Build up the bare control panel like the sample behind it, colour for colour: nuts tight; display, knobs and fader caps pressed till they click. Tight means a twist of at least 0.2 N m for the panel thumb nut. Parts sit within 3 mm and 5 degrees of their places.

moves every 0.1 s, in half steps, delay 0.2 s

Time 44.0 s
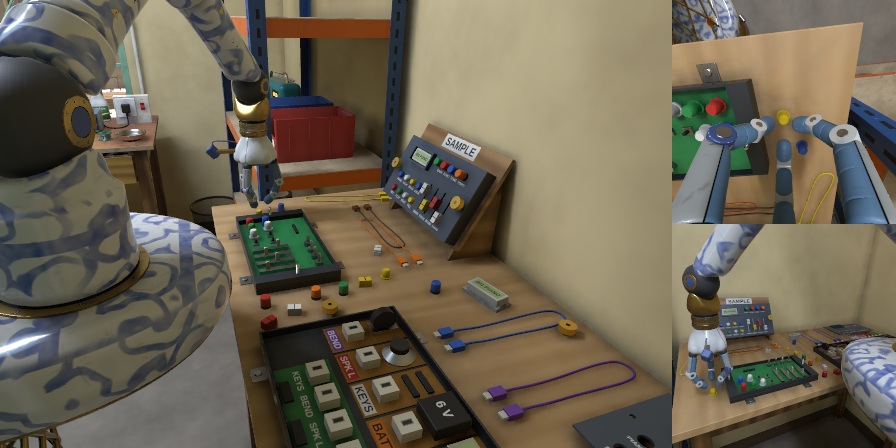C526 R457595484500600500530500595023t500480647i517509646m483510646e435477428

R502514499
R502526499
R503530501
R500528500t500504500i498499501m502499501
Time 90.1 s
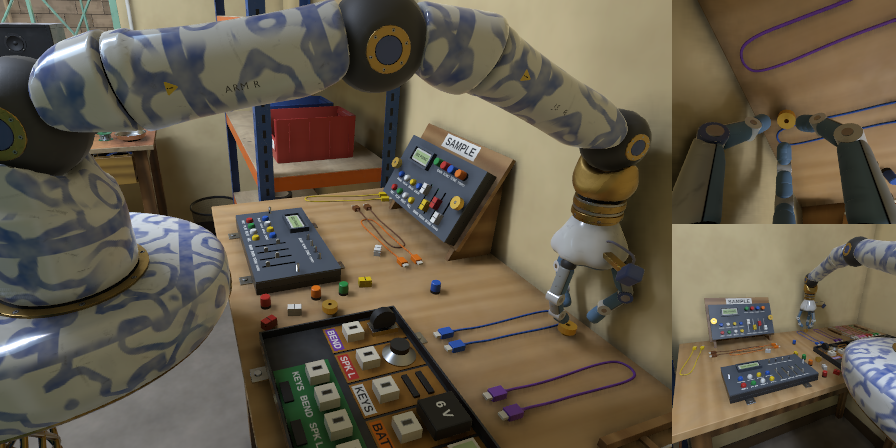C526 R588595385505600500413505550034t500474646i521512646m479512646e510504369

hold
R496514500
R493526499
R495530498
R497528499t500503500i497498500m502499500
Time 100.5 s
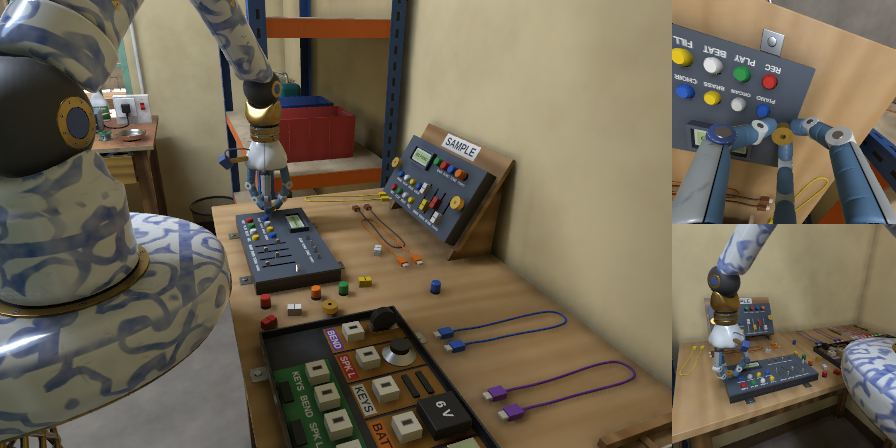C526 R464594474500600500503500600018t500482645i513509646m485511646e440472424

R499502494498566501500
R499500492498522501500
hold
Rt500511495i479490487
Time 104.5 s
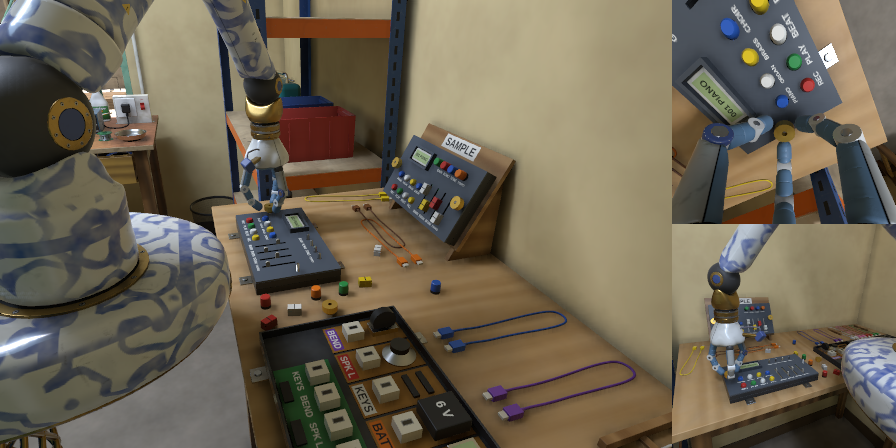C526 R464593474500600500422500563029t500477647i519512646m481511647e447471421

R499500498499384498500
R500500500500384500500
R502500499500386500500
R499500498500386500500
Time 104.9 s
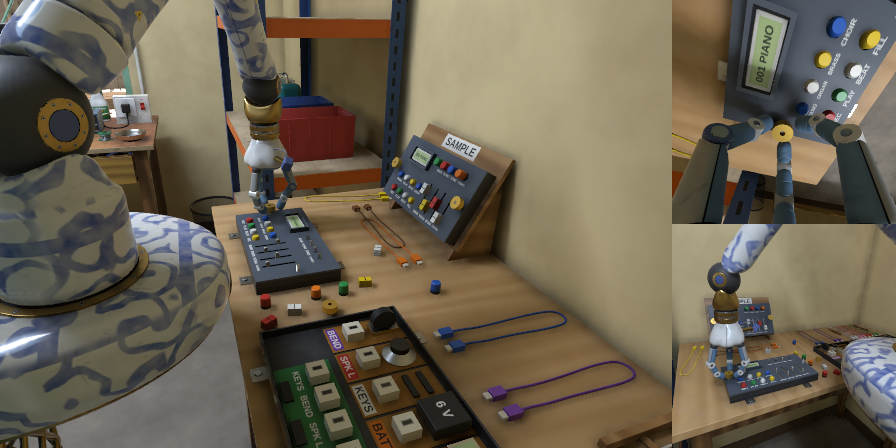C526 R464593474500600500402500479029t500477647i519512646m481511647e454471419

R499500498500388500500t500501500i499499501m501499500
R499502498502410499500t500505499i496497499m505497498e523508492
R499504498502438499500t500503500i499499500m502499500
R499504498500466500500t500501500i496497500m504498500
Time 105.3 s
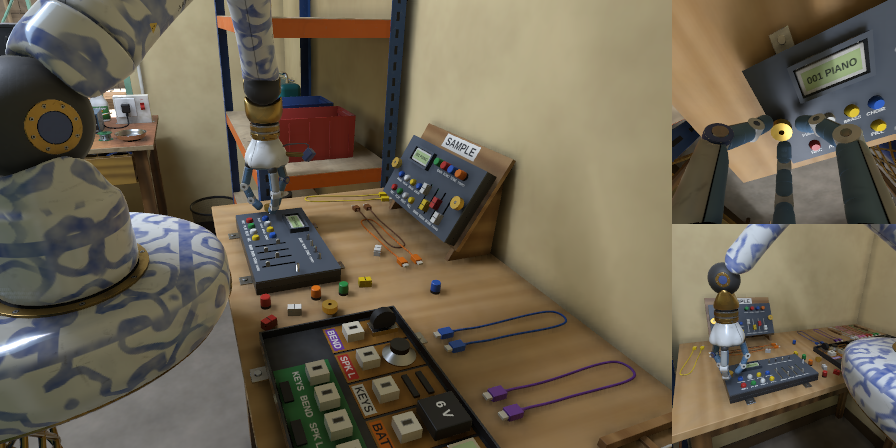C526 R464593474500600500451500413028t500478647i519511647m481511647e463473416

R499504498
Ri496498500m504498500
R500502500t500502499i499500499m501499499
Rt500509496i492495495m508495495
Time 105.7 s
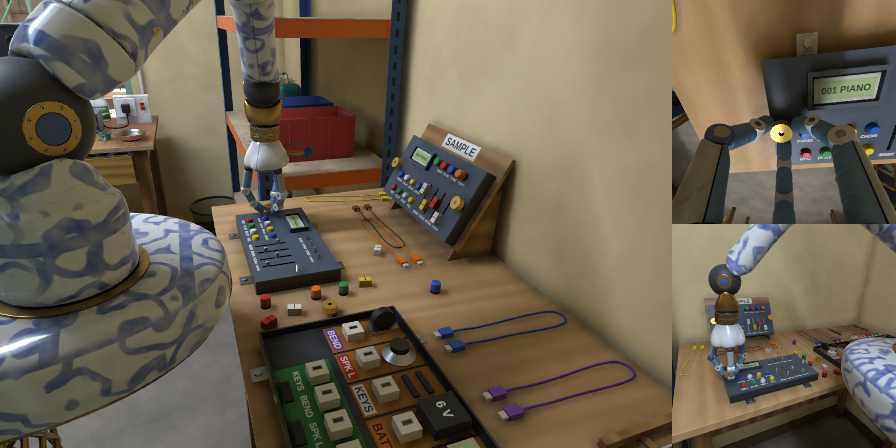C526 R464594474500600500471500404022t500479647i515509647m485509646e465474416

Rt500515493i484491490m515491490
Rt500518492i481488488m520488488
Ri482489489m519488488
R500498500500526500500t500517492
R500498500500572500500
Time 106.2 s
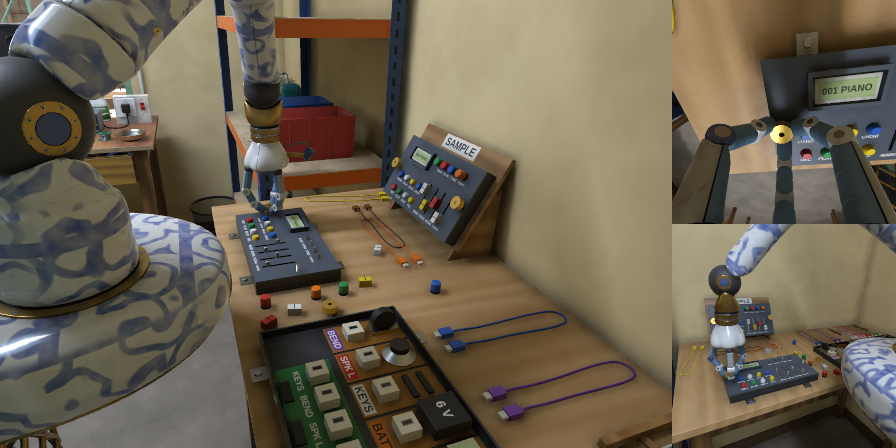C526 R464595474500600500470500404017t500481646i513508645m487508645e465474416

R500498500500602500500m517487489
R502498499500612500500
R502498499501612502500e462490513
R502498499499612503500
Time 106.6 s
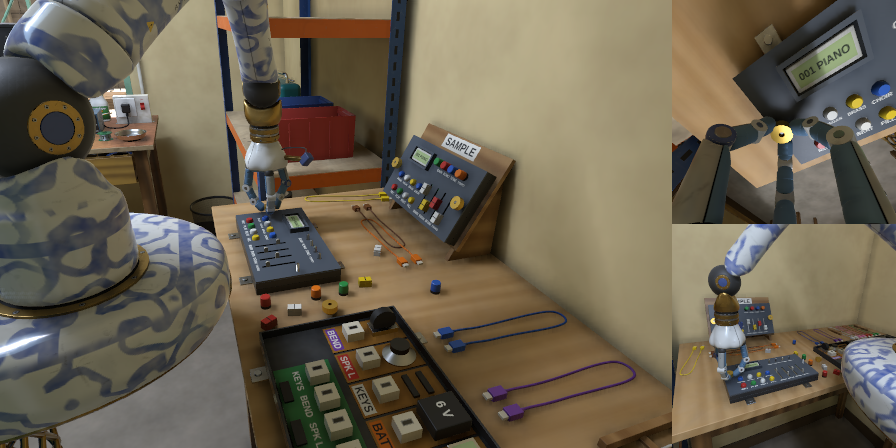C526 R464594474500600500424500435017t500481646i513508645m487509645e461473417

R504498498498614501500
R504498498498614501500i484488489m518486487
R504498498500614500500
R504498498500614500500
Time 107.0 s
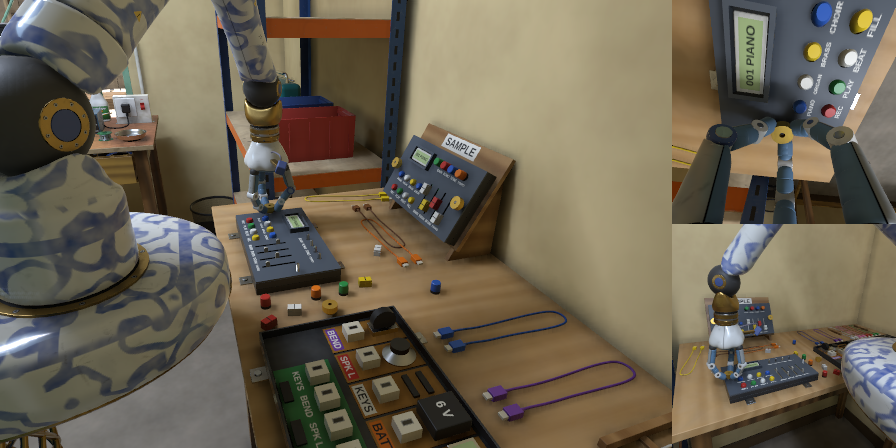C526 R464594474500600500401500515017t500482646i512509645m487509646e454472420

R504498498498612501500e459500512
R505498496498612501500
R505498496500614500500
R503498497500614500500
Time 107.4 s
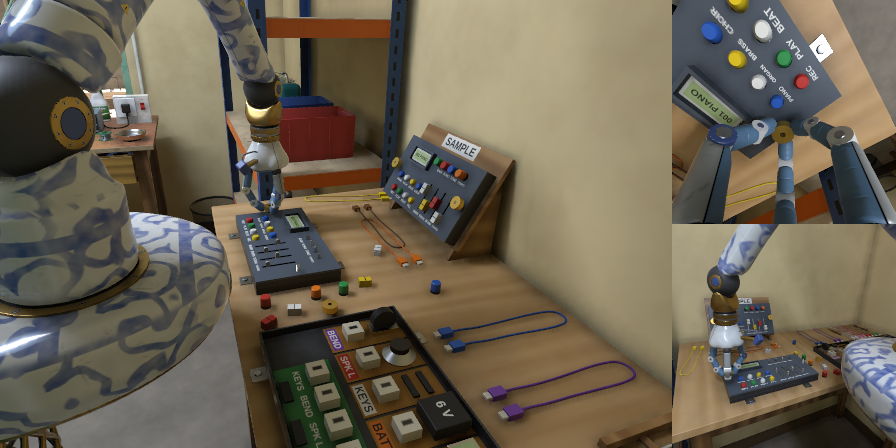C526 R464594475500600500447500585017t500482646i513509645m487510645e446472422

R503498497498612501500
R503498497498612501500i482487488e461508511
R503496497500612500500
R503498497500612500500m516484488
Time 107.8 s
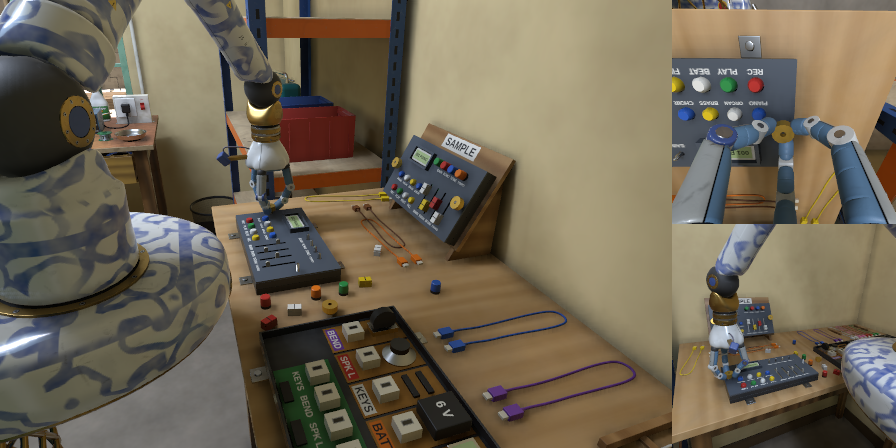C526 R465594475500600500530500596017t500482646i514509645m488510645e438473425

R501498497500612500500
R501496497500614500500e460514509
R501496497500614500500
R500498500500612500500
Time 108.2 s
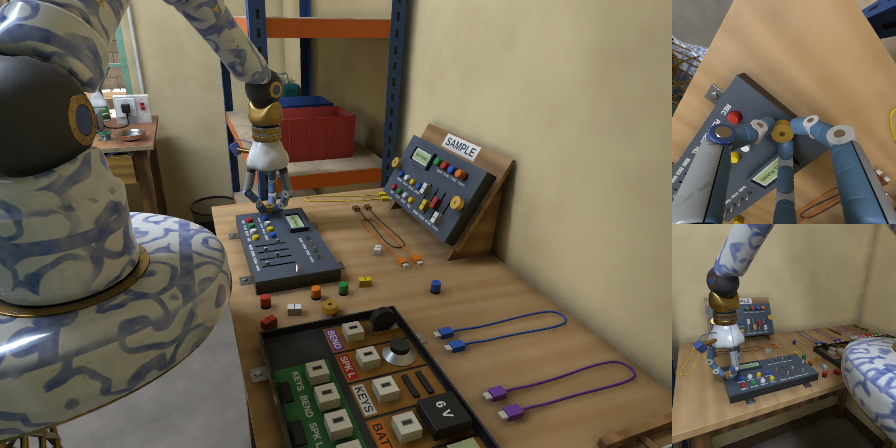C526 R465594475500600500591500541017t500481646i514508645m488509645e430475427

R500498500500612500500
R500496500500612500500i482490489m515485489e463520510
R501496502500612500500
R501498502500612500500
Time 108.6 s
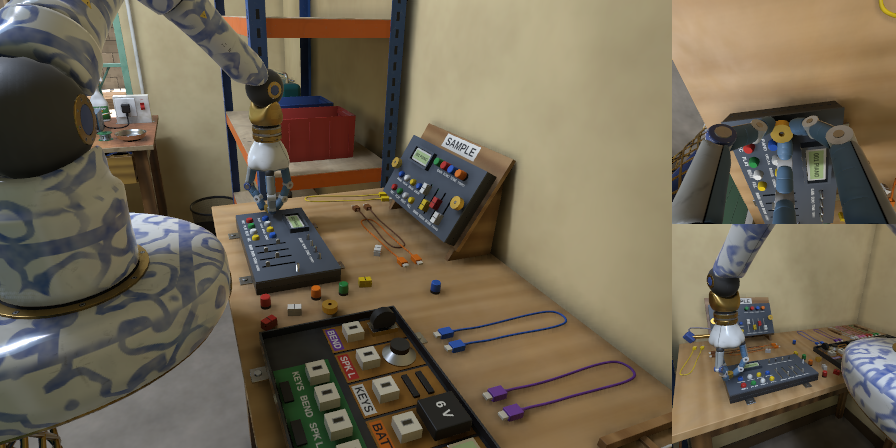C526 R465594474500600500590500457017t500481646i513507645m488509645e423479429

R502498504500614500500i484488489m517485487
R503496503499614498500e468526508
R503496503499584498500t500508496i492493495m510492494
R502492504502532499500t500499500i500499500m501500500
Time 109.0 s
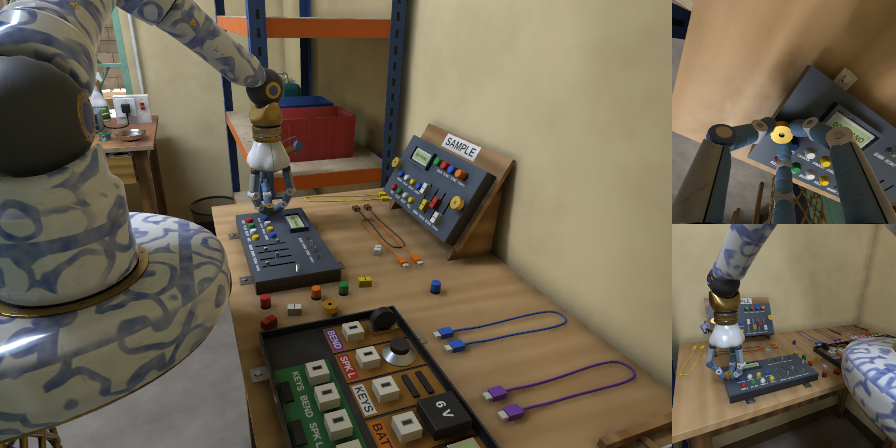C526 R465594474499600500526500404017t500481646i512509645m486509646e416484431

R503490503502474499500i501500500m500499500
R503492503500422500500t500498500i501500499m500499499
R501494502500392500500t500497500i502500499m500499498e523478492
R500496500500382500500t500497500m501500498
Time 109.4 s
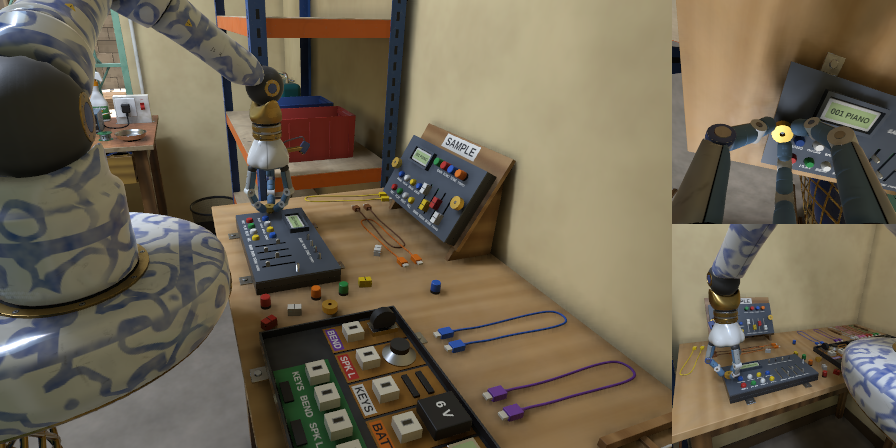C526 R465593475500600500517500402022t500481646i513510646m483510647e414485431

R499500498501382497500t500499500
R499500498502384499500
R499500498500384500500
R499500498500384500500
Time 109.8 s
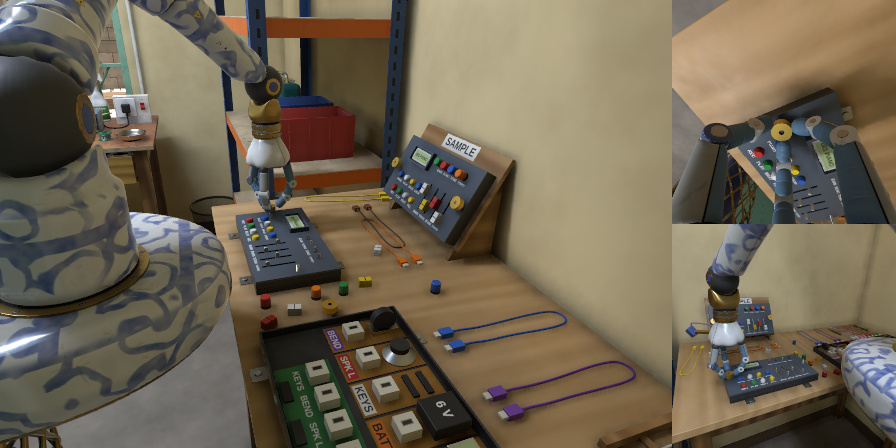C526 R465593475500600500587500451024t500478646i515510645m483510646e420480430

R499500498500384500500e531484491
R500498500500384500500i502501500m498501500
R500500500500384500500i502501501m498501501
R500500500500384500500i502500501
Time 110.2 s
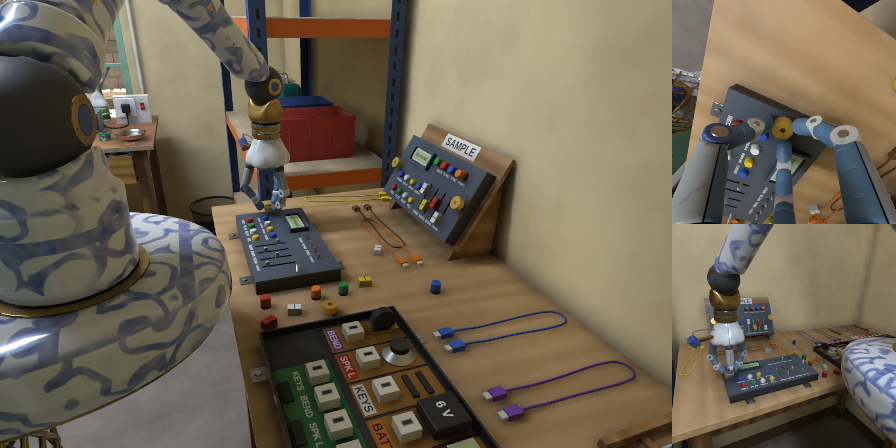C526 R465593474500600500593500536024t500478646i515511645m483510646e427475427

R499498498499384498500t500499501i502500501
R499498498499384498500t500499500
R499500498500384500500i502500500e533492490
R500500500500384500500
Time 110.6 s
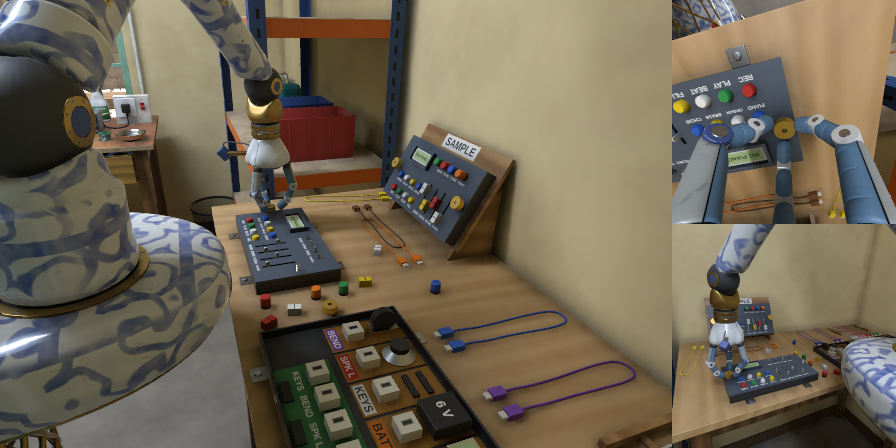C526 R465593474500600500531500595028t500478647i518511646m481511646e435472425

R497500499500384500500
R499500498500384500500m499500500
R500498500500384500500
R500498500500386500500
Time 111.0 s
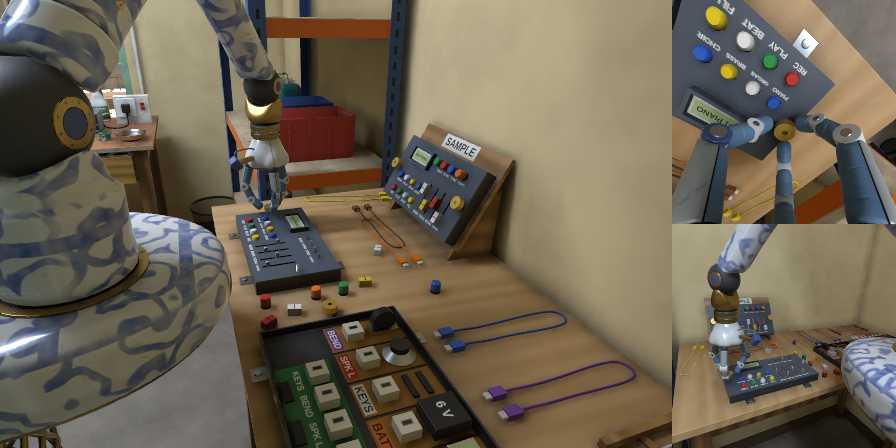C526 R465593474500600500446500584029t500477646i519511646m481511647e443471423

R499500498500384500500e531500491
R499500498500384500500
R497500499502386499500
R499500498502386499500
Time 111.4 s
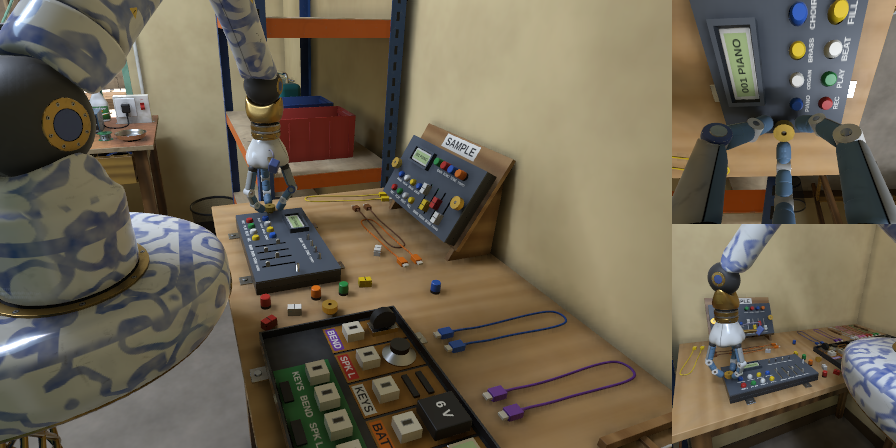C526 R464593474500600500401500512029t500477646i520511646m480511647e451471420

R499500498499384498500
R499500498499384498500
R500502500500398500500i499499500m502499499
R502504499500422500500t500506498i492495497m509495496e521508493
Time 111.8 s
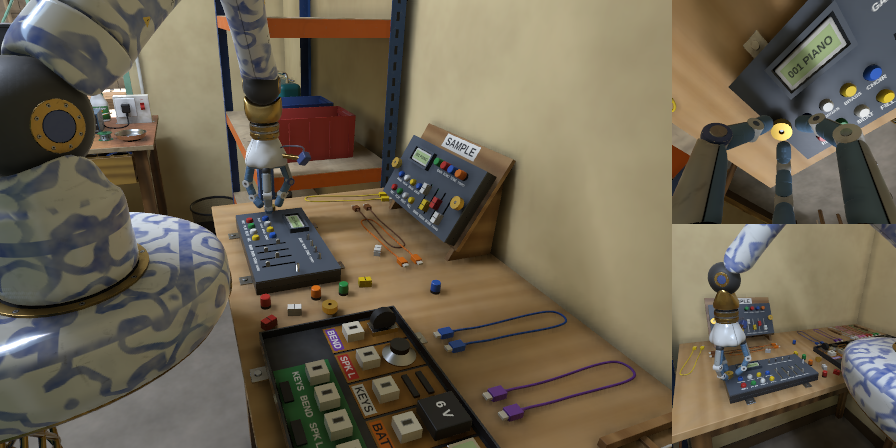C526 R464593474500600500428500431029t500477646i520511646m480511647e459472417

R500506500500452500500t500504500i497498500m504498500
R497506499500480500500t500498501i498499501
R499504498t500499500i502501501m498502501
Rt500506498i494496497m506497497
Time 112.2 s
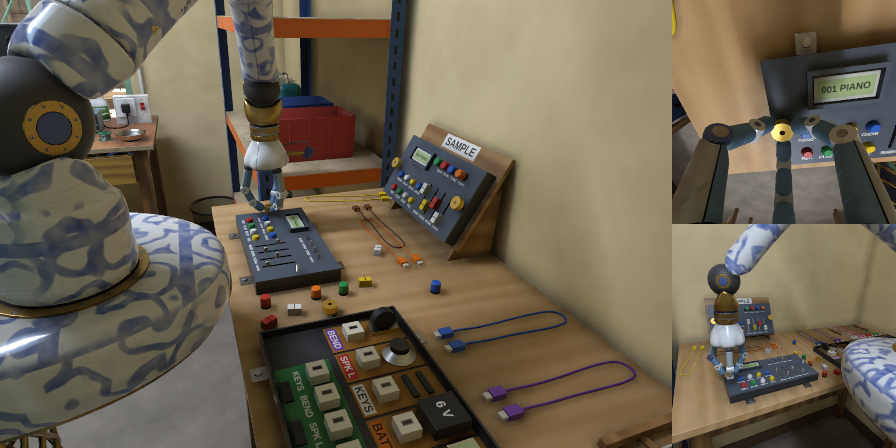C526 R464594474500600500470500405022t500479646i516509645m484509646e464474416

Rt500515494i484491491m515491491
Rt500518492i480489488m520488488
Rm518489489
R501498497500526500500t500511495i489493494m511493494
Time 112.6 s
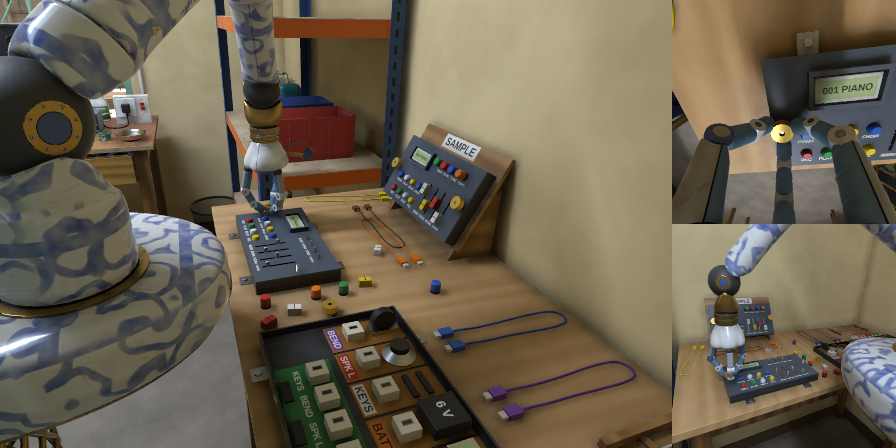C526 R464595474500600500471500404019t500480646i514508645m486508645e465474416

R502498499501572502500
R500498500501602502500t500512495i489492494m512492494
R502498499500612500500t500514494i487491492m515491492
R502498499498614501500t500515493i485489491m517490490
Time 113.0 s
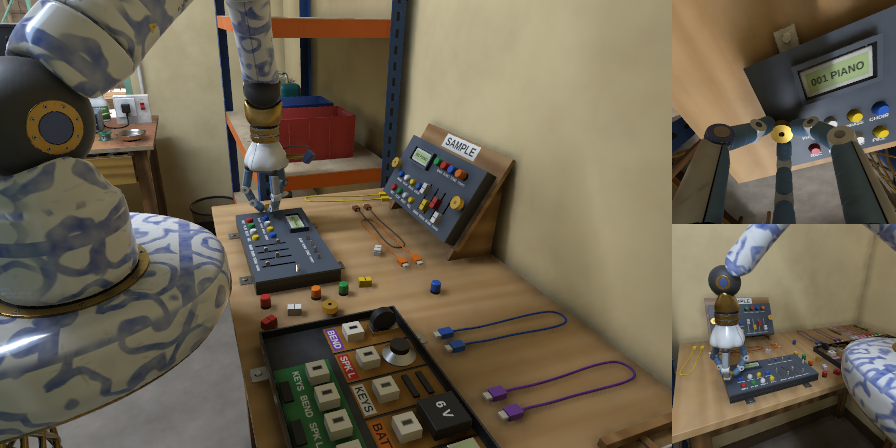C526 R464595474500600500439500420018t500480646i513508645m486508645e463474417

R502498499498614501500t500516492i484489489m519489488e458494514
R504498498500612500500
R504498498500612500500i485488490
R504498498500614500500
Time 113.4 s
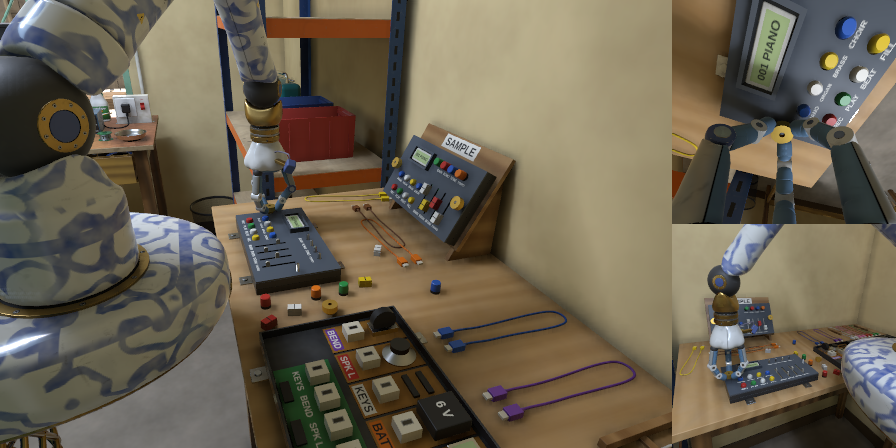C526 R464595474500600500400500494018t500481646i512509645m486509645e455472419

R504498498498614501500
R504498498498612501500
R503498497500612500500e459502512
R503498497500614500500t500514493i484486489m518487488
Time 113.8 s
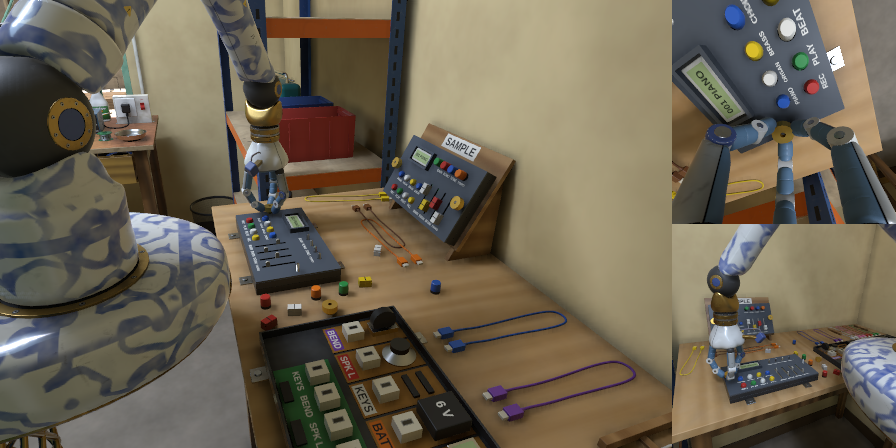C526 R464595474500600500430500572018t500482645i512510645m486510645e447472422

R503498497500614500500
R503498497498612501500
R503498497498612501500e461508511
R503498497500614500500
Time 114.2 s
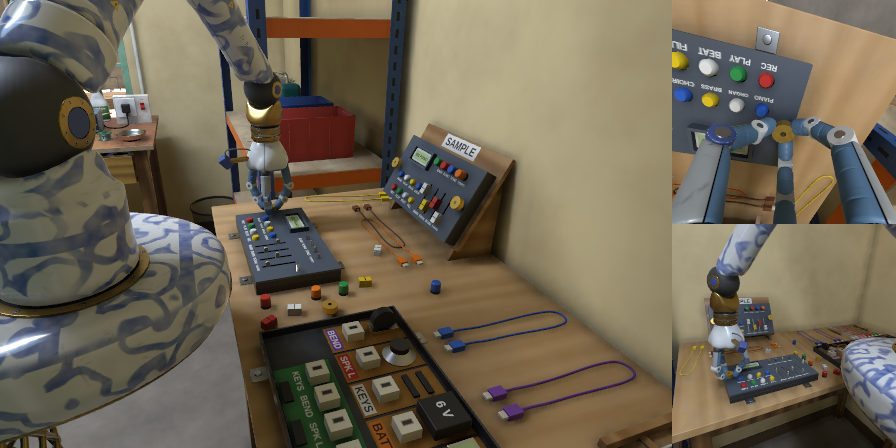C526 R465594475500600500508500600018t500482645i513509645m487510645e439472424

R501498497500614500500i482487488m516487489
R501498497500612500500
R501498497500612500500e461516511
R501498497500614500500
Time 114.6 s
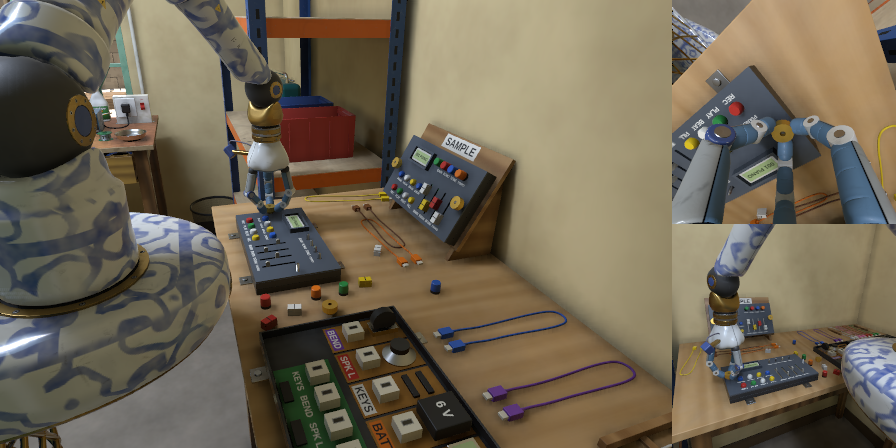C526 R465594475500600500581500559018t500481646i514508645m487509645e432475427

R500498500500612500500
R500498500500612500500
R500498500500612500500i484489489e465522509
R501498502500614500500
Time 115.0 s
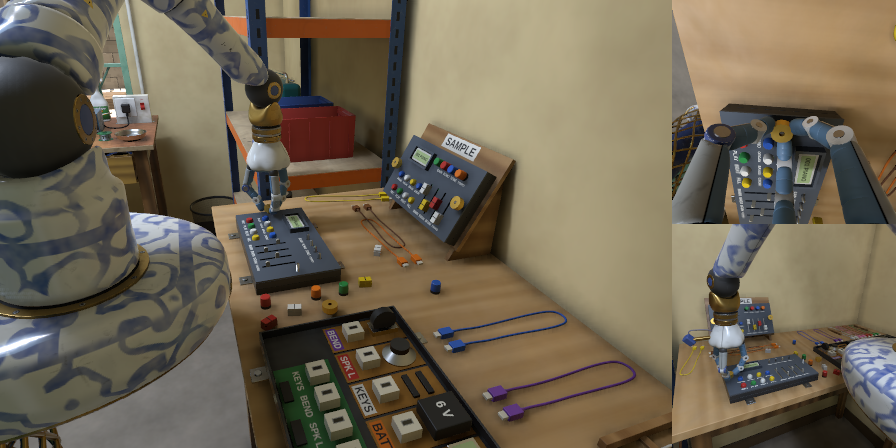C526 R465594474500600500597500477018t500480646i513508645m487508645e424478429

R501498502500612500500
R502498504500612500500
R503498503500612500500i486487490e469528509
R503496503500586500500t500508497i493493496m510493495
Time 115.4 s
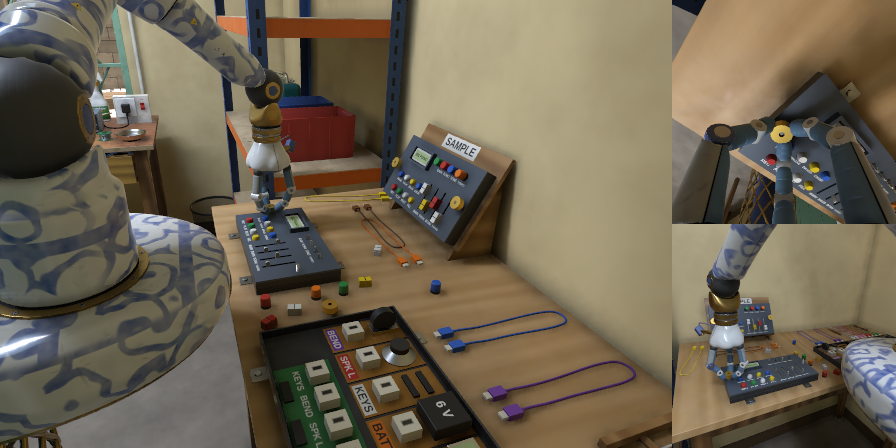C526 R465594474500600500547500412018t500481646i512508645m486508645e417483431

R504492505502534499500t500499500i500499500m501500500
R504490505502474499500t500498500i501500500m500499500
R503490501499422498500t500497500i501500499m500499499
R500494500499392498500i501500499
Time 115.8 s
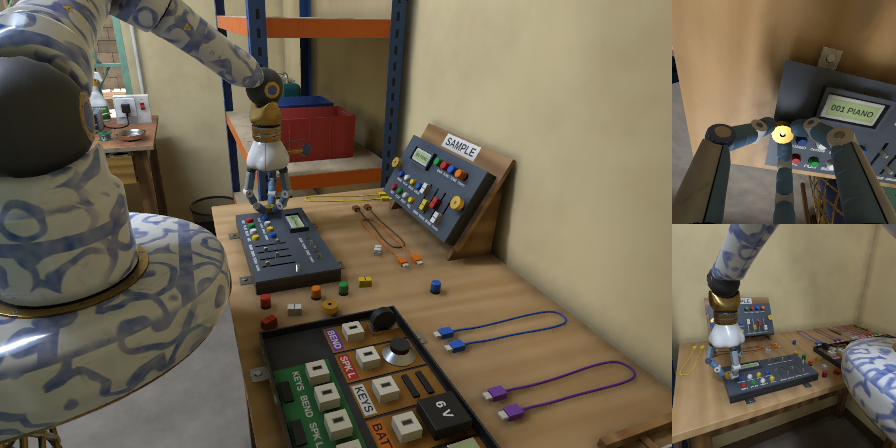C526 R465594475500600500504500400021t500481646i513510646m483511647e413487432

R500496500500382500500t500499500
R502498499500382500500t500501500e529478491
R500500500500384500500t500501500m502500499
R497500499500384500500i502500500m500501499
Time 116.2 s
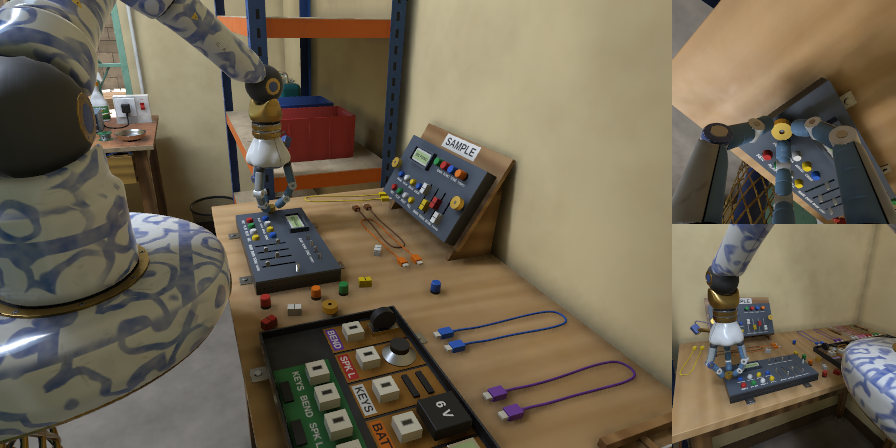C526 R465592475500600500574500433023t500478646i514510645m483510646e418481430

R499500498500384500500m499501500
R501500497500384500500
R500500500500384500500e533484490
R499498498500384500500
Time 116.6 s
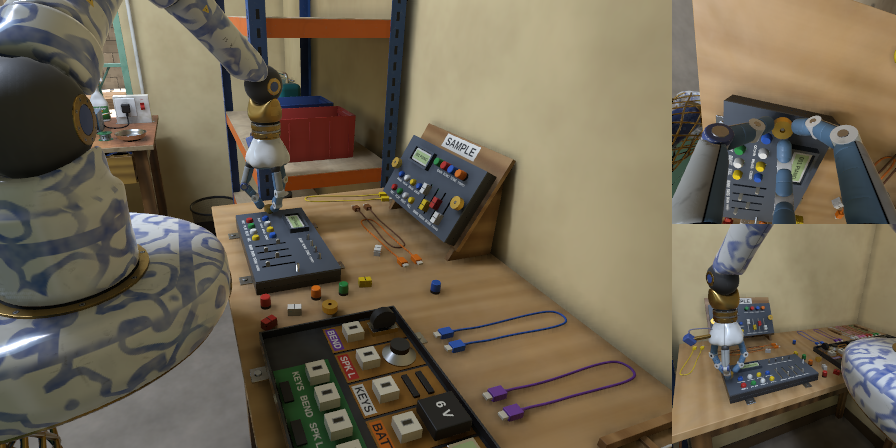C526 R465593474500600500599500514023t500479646i515510645m483510645e425477428

R499498498500384500500
R499500498500384500500
R500500500500384500500e533492492
R499500498500384500500i500499500
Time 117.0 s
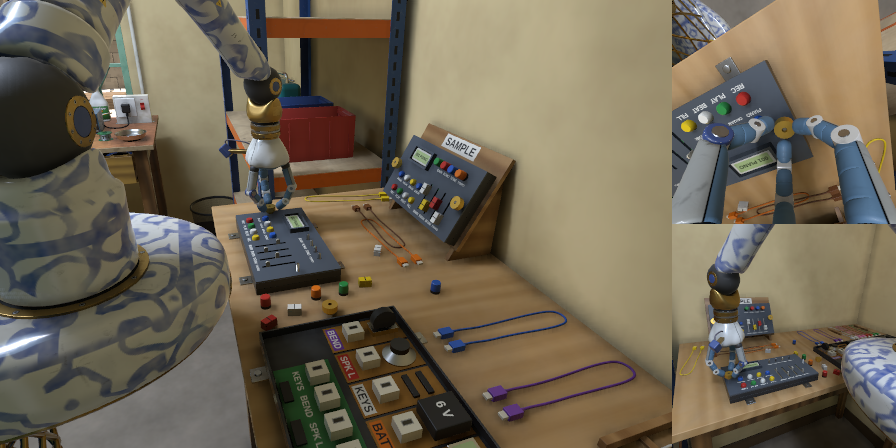C526 R465593474500600500551500586024t500479646i516511645m483510645e433473426

R499500498500384500500
R500500500500384500500
R500500500500384500500
R499498498500386500500i499499500e531498491
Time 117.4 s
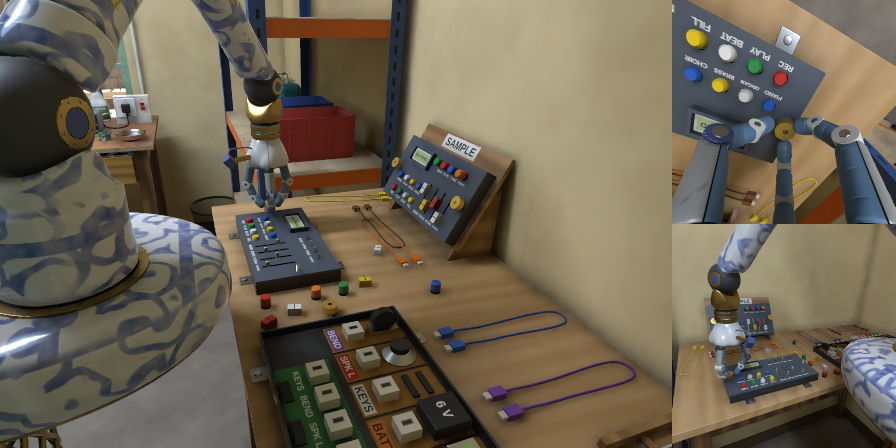C526 R465593474500600500466500594024t500479646i516511645m483510645e441471423

R499498498499386498500
R499500498501384497500
R500500500500384500500
R499500498500384500500
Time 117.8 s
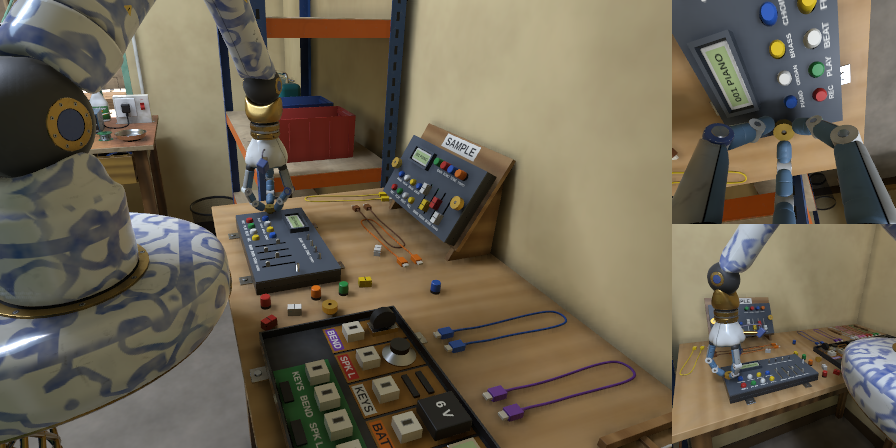C526 R464593474500600500406500534024t500479646i515510645m482510646e448471421

R499500498500384500500
R499500498500386500500
R499500498500386500500t500499501i503501501m499500501e531506491
R499502498500398500500t500501500i501499501m500499500
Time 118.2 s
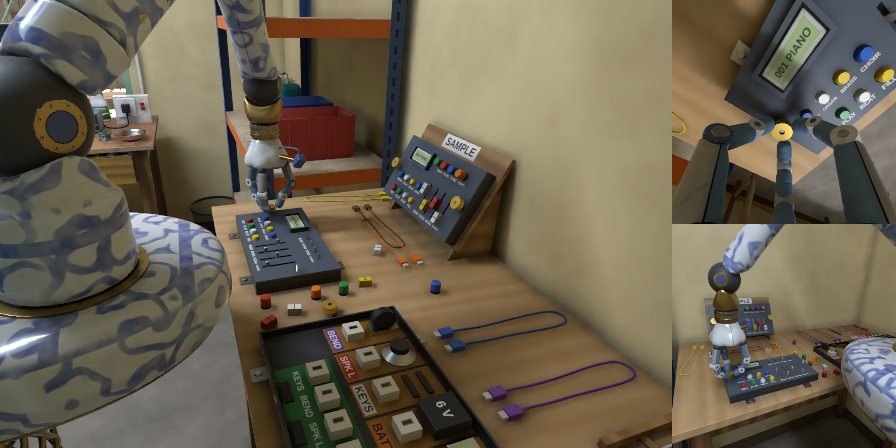C526 R464593474500600500414500448024t500479646i515510645m482511646e457471418

R498506501502422499500t500506498i494496498m507496497
R500508500502452499500t500511495i487492493m513492493
R499506498500480500500t500515493i482490490m518490490
Rt500515493i483490490
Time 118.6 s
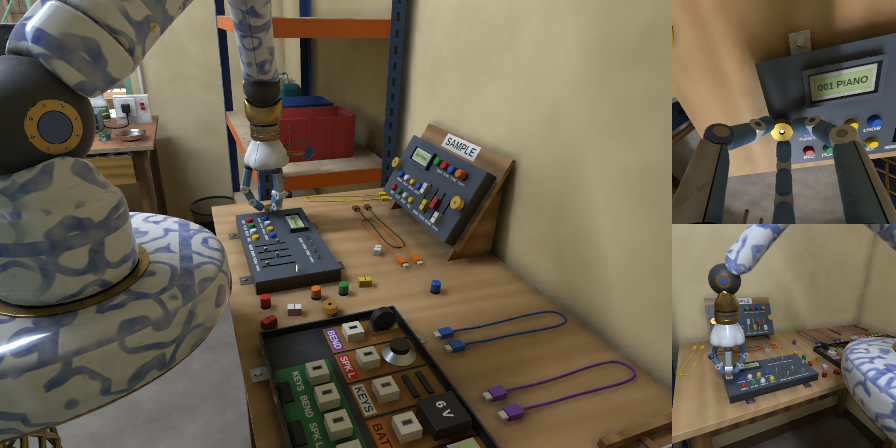C526 R464594474500600500466500406020t500480646i515509645m485509645e463473416

R497504499i484490490
hold
hold
R499504498498550501500
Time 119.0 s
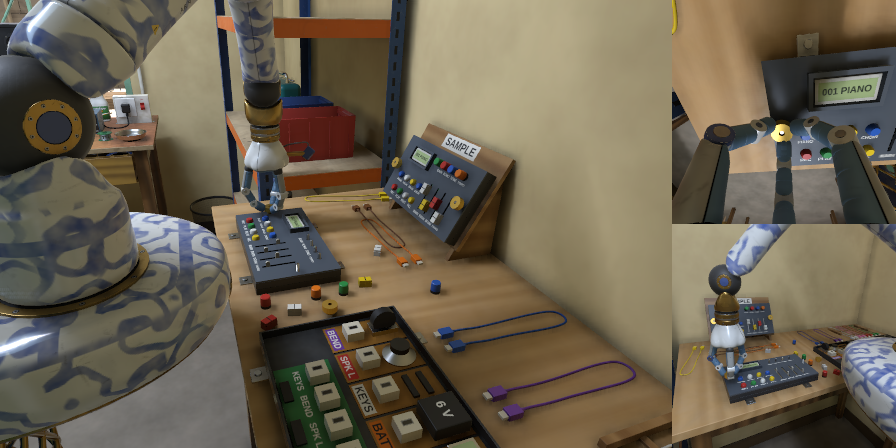C526 R464594474500600500471500404018t500481645i513508644m486508644e464474416

R499504498499598503500
R500502500500614500500
R500502500500616500500i484491491m513489492
R502502499498616501500e458496514
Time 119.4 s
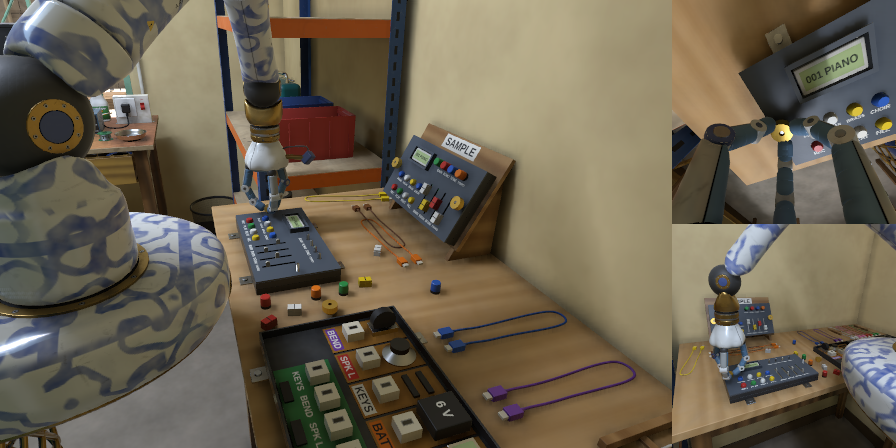C526 R464594474500600500432500427017t500481645i514507644m487509644e462473417

R502502499499616503500
R502502499500616500500
R504502498500616500500
R504502498498616501500m514487491
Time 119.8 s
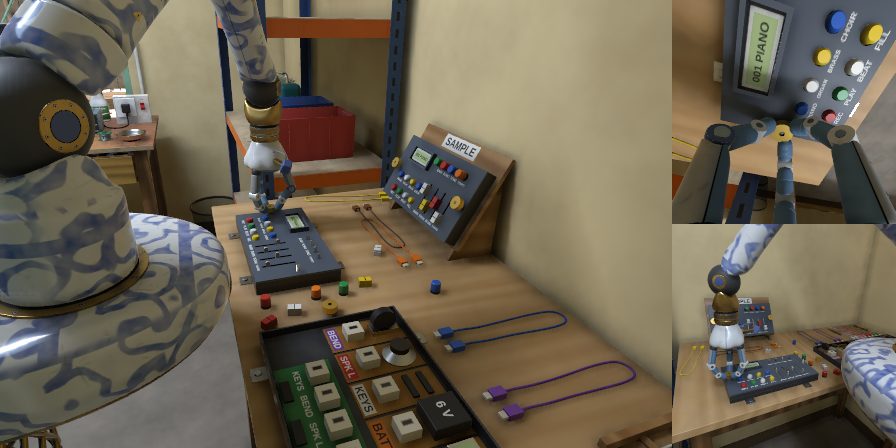C526 R464594474500600500400500503018t500482645i513508644m486509644e454472420

R504502498498618501500e461504515
R504502498500616500500
R504502498500616500500
R505502498501618502500
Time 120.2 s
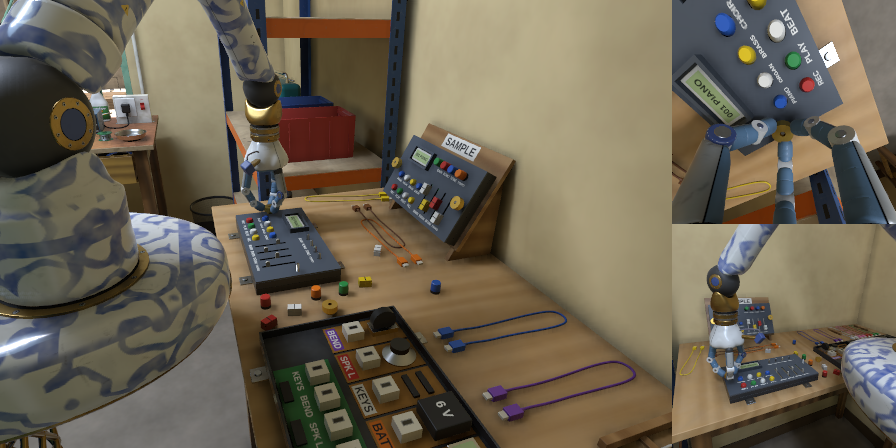C526 R464594474500600500437500578018t500482645i513509644m486510644e446472422

R505502498500618500500e460510514
R505502496498616501500
R503502497498616501500i483489490m513486491
R503502497500616500500
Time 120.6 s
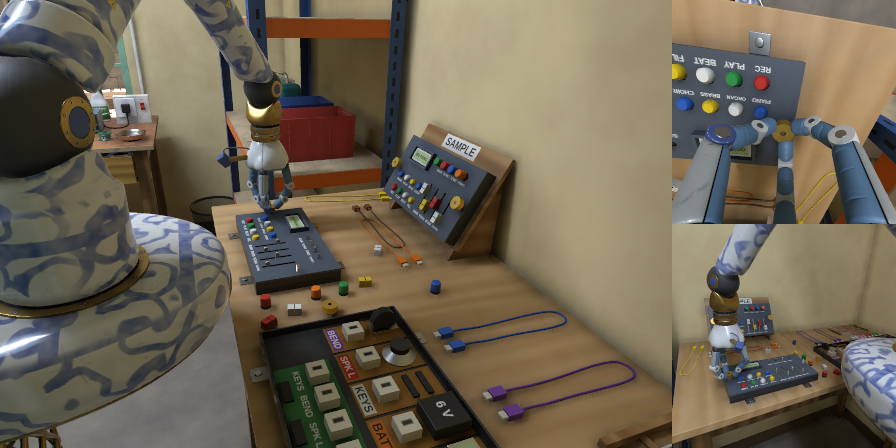C526 R465594475500600500517500598018t500482645i514509645m487510644e438473425

R503502497500616500500e457514512
R503502497500616500500
R503502497500616500500i483490489m511486491
R502502499500616500500
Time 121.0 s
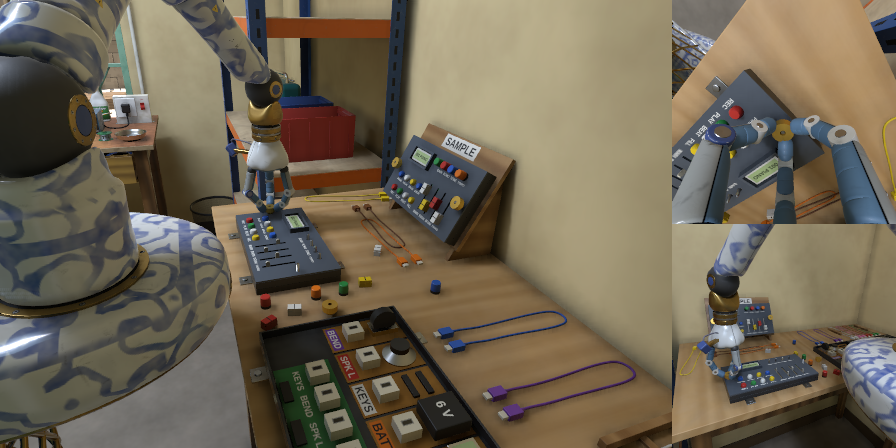C526 R465594475500600500586500551017t500482645i514508645m487509644e430475427

R502502499500618500500
R502502499500616500500e461524511
R500502500500616500500i484491491
R501502502500616500500
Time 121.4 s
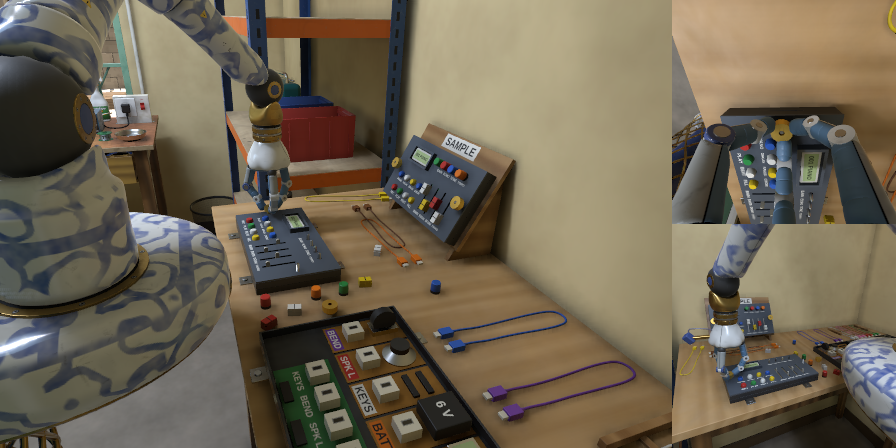C526 R465594474500600500595500468017t500481645i514508644m487508644e423479429

R501502502500616500500
R502502504500616500500
R502500504499608498500t500511495i489493494m511490494e468528508
R502496504499564498500t500504498i497497498m504496498
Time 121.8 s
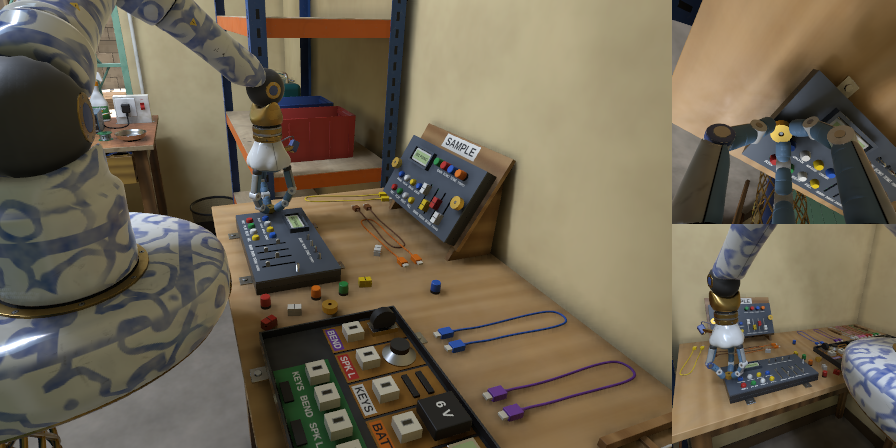C526 R465594474499600500539500408018t500481645i512508644m485508644e416483431

R502494504502510499500t500499500i501499500m501500500
R502492504502454499500t500498500i501500499m500500499
R502490504502414499500i501499499
R501494502502398499500e521478493
